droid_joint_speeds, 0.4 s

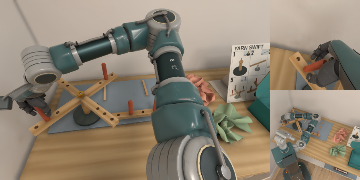R joints 118 57 -114 120 75 -58 50, 519 -141 187, 0 -2 -100, 95 31 0, 35, tips 15 21 125, 24 71 126, 6 72 126, -10 41 66, -21 40 59. Torso joints 609. Base. Head -58 43. Camera 97 -74 555, 39 -62 -69, -85 -53 0

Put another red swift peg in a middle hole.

[0.13, 0.00, 0.08, -0.03, 0.20, -0.11, -0.11, 0.63, 0.000, 0.000, 0.000, 0.000, 0.000, 0.000, 0.000, 0.000, 0.000, 0.000, 0.000, 0.000, -0.001, -0.003, 0.002, 0.000, 0.000, 0.000, 0.000, 0.00, 0.00]
